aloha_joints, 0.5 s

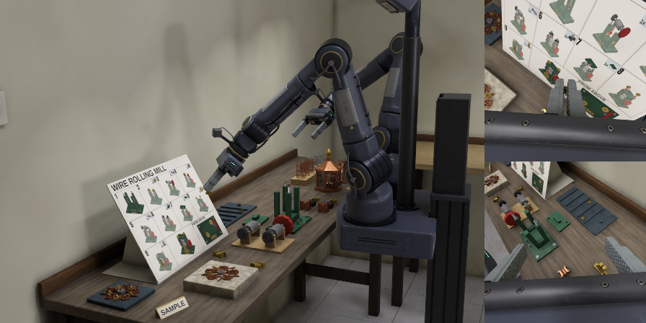R joints 29 -8 0 124 42 58 75, 364 -232 277, 45 65 -61, 78 -62 -9, 110. L joints -27 17 -34 116 103 -24 87, 511 325 210, 58 32 -75, 49 -87 1, 5. Torso joints 515. Camera -203 1873 670, 35 -91 -22, -93 -36 -2
[-0.470, 0.295, -0.587, 2.032, 1.804, -0.419, 1.512, 0.04, 0.507, -0.147, -0.008, 2.166, 0.738, 1.021, 1.317, 1.00, 0.515]

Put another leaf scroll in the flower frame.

[-0.484, 0.435, -0.729, 2.085, 1.608, -0.497, 2.053, 0.05, 0.507, -0.146, -0.008, 2.166, 0.738, 1.021, 1.316, 1.00, 0.515]
